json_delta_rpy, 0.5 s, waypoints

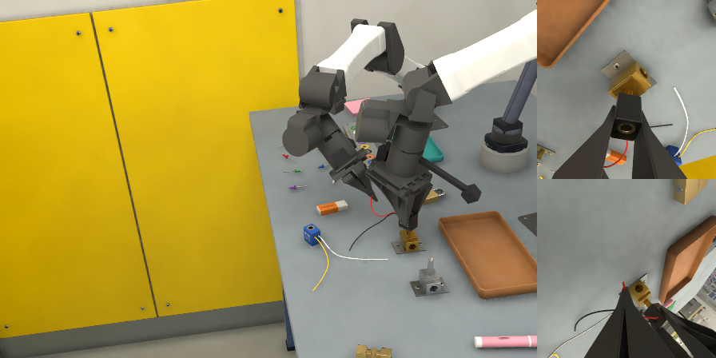R 351 101 900, -40 58 -71, -85 5 53, 0. L 328 214 916, 11 -23 -97, 89 46 0, 22. Camera 773 1131 1607, -17 -84 -51, -97 25 -8

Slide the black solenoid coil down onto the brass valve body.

{"right": {"position": {"x": 0.0, "y": -0.1, "z": 0.0}}, "left": {"position": {"x": -0.1, "y": 0.1, "z": -15.2}, "grip": 0.15}}
